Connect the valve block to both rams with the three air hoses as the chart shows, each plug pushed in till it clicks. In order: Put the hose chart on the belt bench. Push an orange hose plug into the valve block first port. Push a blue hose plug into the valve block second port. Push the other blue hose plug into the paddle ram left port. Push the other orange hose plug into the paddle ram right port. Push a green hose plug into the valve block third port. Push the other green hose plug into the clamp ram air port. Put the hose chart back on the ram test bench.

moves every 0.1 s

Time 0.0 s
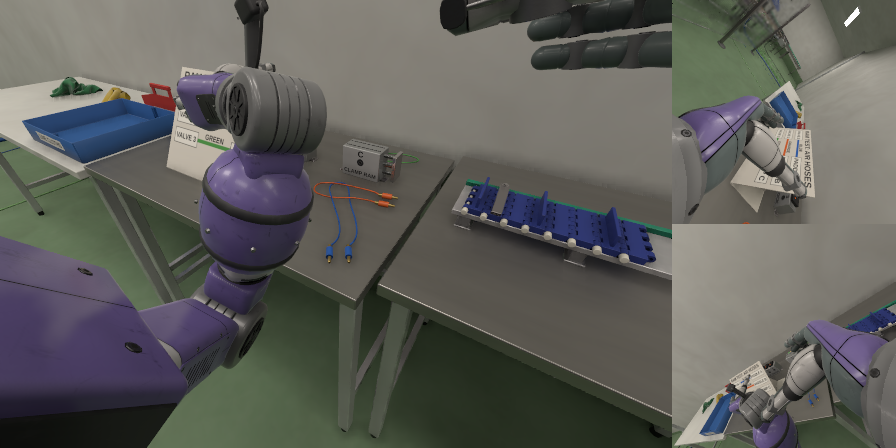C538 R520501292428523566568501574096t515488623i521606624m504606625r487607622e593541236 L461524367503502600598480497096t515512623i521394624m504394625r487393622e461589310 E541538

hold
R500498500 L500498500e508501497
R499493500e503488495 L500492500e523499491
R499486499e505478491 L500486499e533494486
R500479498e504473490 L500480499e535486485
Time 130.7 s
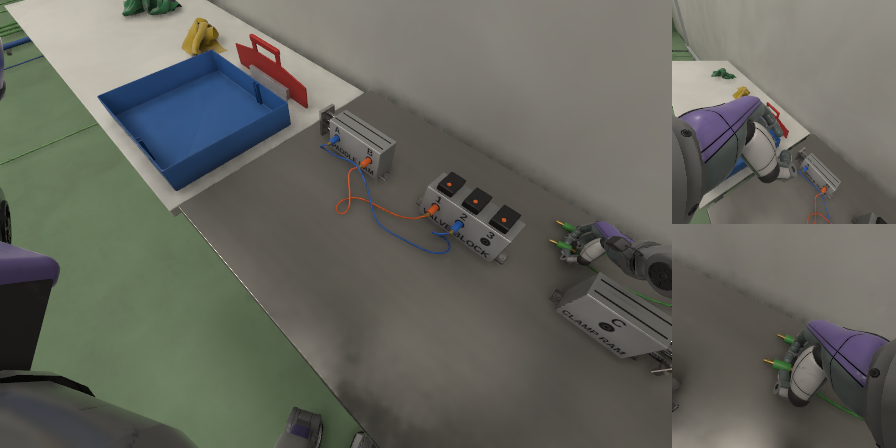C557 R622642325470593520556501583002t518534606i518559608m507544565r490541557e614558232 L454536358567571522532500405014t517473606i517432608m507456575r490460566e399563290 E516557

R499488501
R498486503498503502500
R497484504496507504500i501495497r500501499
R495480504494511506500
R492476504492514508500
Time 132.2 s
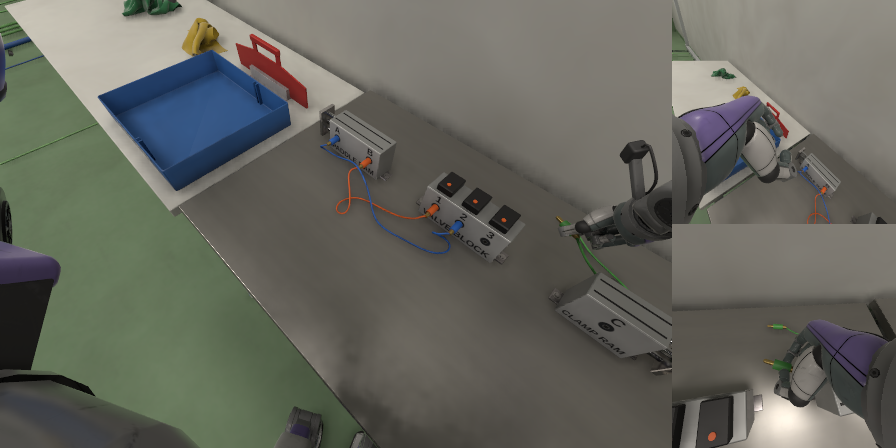C557 R604616319459589521590537523002t518534605i518558607m507545563r490543556e618548231 L454536358567571522532500405014t517473606i517432608m507456575r490460566e399563290 E516557

R476496483495518503500
R475498482496519503500
R475500482497519502500
R475502483497519501500
R473504483498519501500
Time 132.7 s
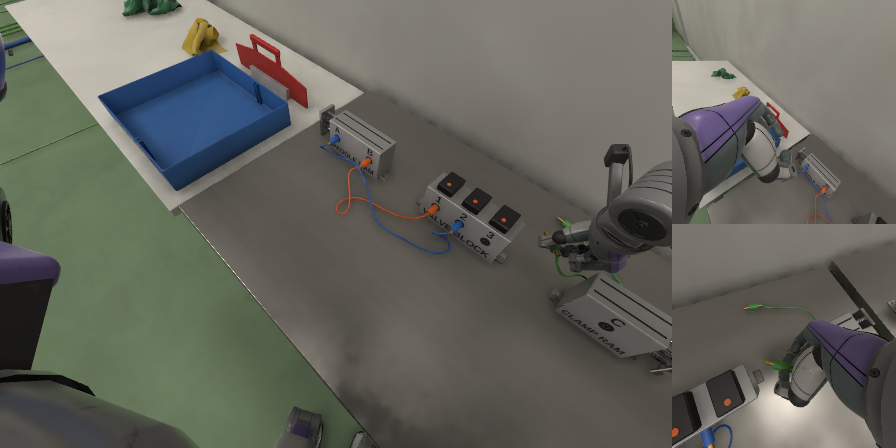C557 R590615310465589530590541485002t518534606i518558608m507545563r490543556e617550233 L454536358567571522532500405014t517473606i517432608m507456575r490460566e399563290 E516557

R473507485499519501500
R472509487500519501500t501510495i502488493
R472511490501520501500t501509496i502489494
R471514493502520500500t501505498i502493496m500500499
R470516497503519500500t501504498
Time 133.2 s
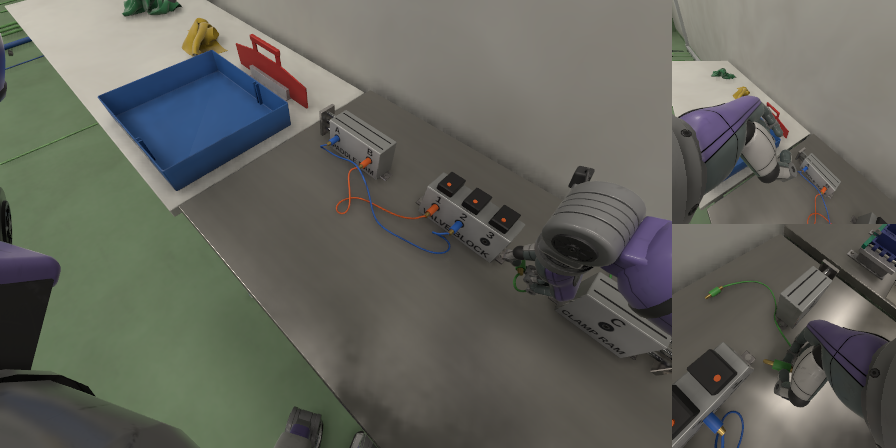C557 R576620304477588542578543454002t518534606i518558608m507545563r490543556e612559238 L454536358567571522532500405014t517473606i517432608m507456575r490460566e399563290 E516557

R471519504504518500500
R472521510506518500500e478523522
R476520513506515499500
R481516515506511499500
R487512513504508500500
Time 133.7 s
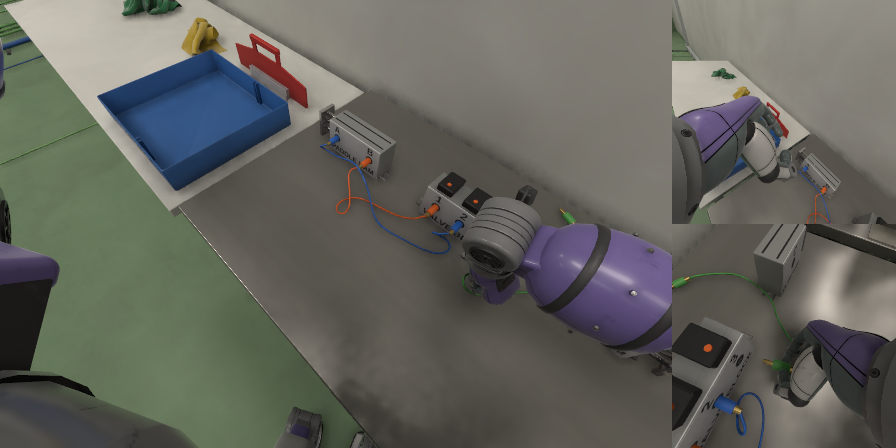C557 R563630309492583555563547438003t518534606i520558608m507545562r490543556e601570248 L454535358567571522532500405014t517473606i517432608m507456575r490460566e399563290 E516557

R491509509503505500500
R496504505i500493496m500500501
R499501501
hold
hold
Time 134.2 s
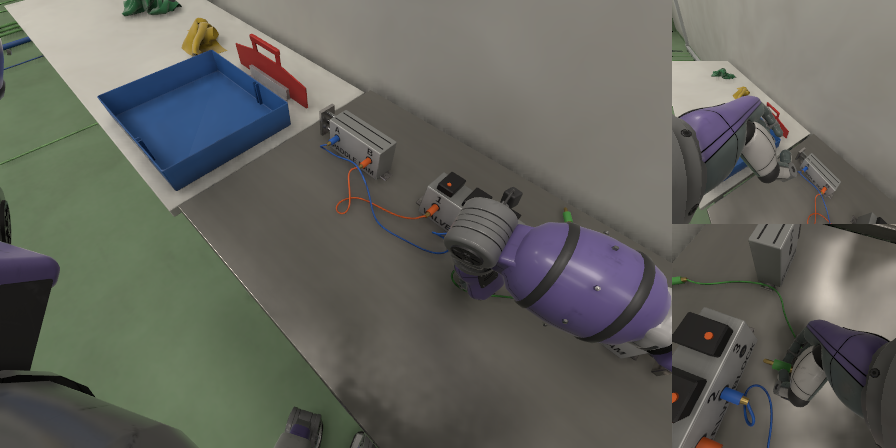C557 R560632312494581558560549437003t518534606i518558608m507545563r490543556e598573251 L454535358567571522532500405014t517473606i517432608m507456575r490460566e399563290 E516557

R505500504501501500500
R510500508
R512499510501501501500
R511499510501502501500
R508499507500501500500
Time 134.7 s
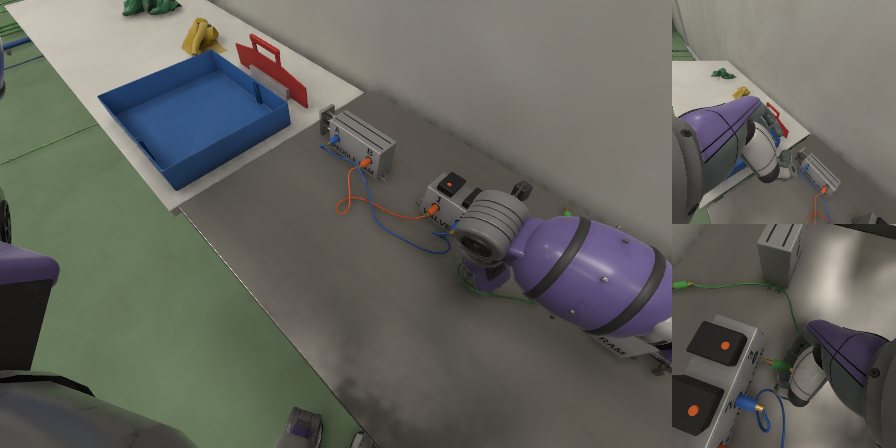C557 R565632316495581559558551436003t518534606i518558608m507545563r490543556e599571250 L454535358567571522532500405014t517473606i517432608m507456575r490460566e399563290 E516557

R505499505
R504500504
R504500504
R503500503
R503500503
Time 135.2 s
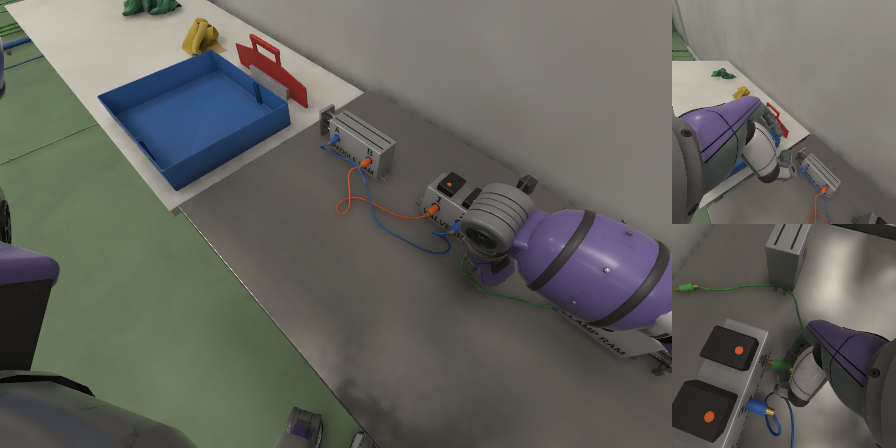C557 R567632318495581559558550436003t518534606i518558608m507545563r490543556e599571251 L454535358567571522532500405014t517473606i517432608m507456575r490460566e399563290 E516557

hold
hold
Rt501506497i502491495
Rt500505498i501493496
Rt501507497i502491495
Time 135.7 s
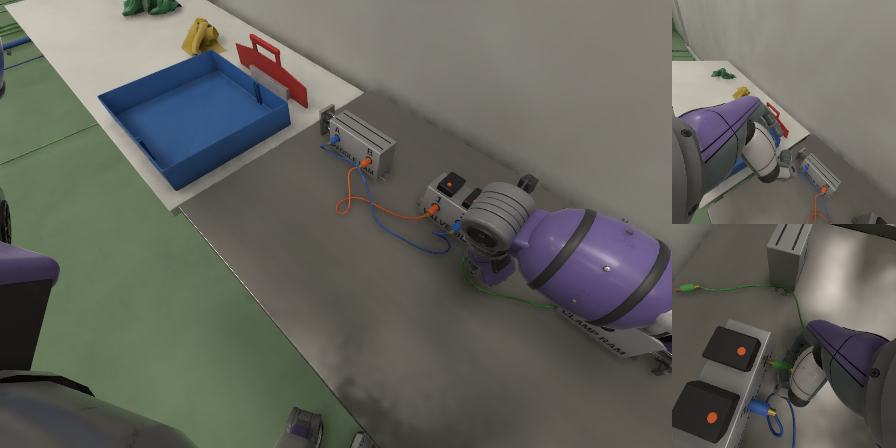C557 R567632318495581559558550436003t518534606i518558608m507545563r490543556e599570251 L454535358567571522532500405014t517473606i517432608m507456575r490460566e399563290 E516557

R501500501t502512494i503487492m500500501r500500501
Rt501510495i502488493
R502500502t502513494i503486492
R502500503t502515492i503484490m500500499r500500499
R504499505t503517491i504482489
